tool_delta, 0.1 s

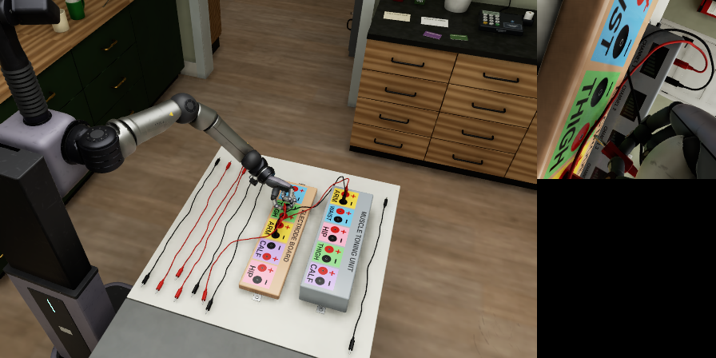R 64 1122 1018, 10 50 -86, 99 -2 10, 2, tips 16 28 91, 15 46 93, 5 38 52, -9 37 47. Base. Camera 1185, 0 69 72, 100 -1 0

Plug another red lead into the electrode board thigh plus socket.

R501503506504491483498t501509496i502492495m500500500r500500500 B500500500
